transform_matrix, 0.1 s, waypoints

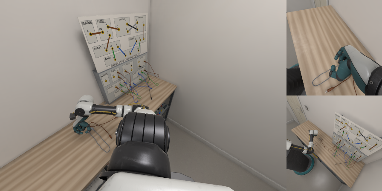R 400 -329 149, -33 36 -88, 94 15 -29, 11, tips 17 28 106, 17 66 108, 6 43 74, -10 41 66, -21 39 60. Base. Head -84 43. Camera -1 -88 750, 8 -73 -68, -99 -11 0
matrix: -0.024 0.945 -0.328 0.400 0.923 0.147 0.356 -0.329 0.384 -0.294 -0.875 0.149; gripper: 0.011; thumb: 0.017 0.028 0.106; index: 0.017 0.066 0.108; middle: 0.006 0.043 0.074; ring: -0.010 0.041 0.066; little: -0.021 0.039 0.060
base: 0.000 0.000 0.000
head: -1.464 0.747

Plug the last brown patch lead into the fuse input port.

matrix: -0.320 0.855 -0.408 0.353 0.814 0.469 0.344 -0.354 0.486 -0.222 -0.845 0.099; gripper: 0.012; thumb: 0.017 0.028 0.107; index: 0.018 0.066 0.107; middle: 0.006 0.043 0.073; ring: -0.010 0.041 0.065; little: -0.021 0.039 0.059
base: 0.000 0.001 0.000
head: -1.462 0.747
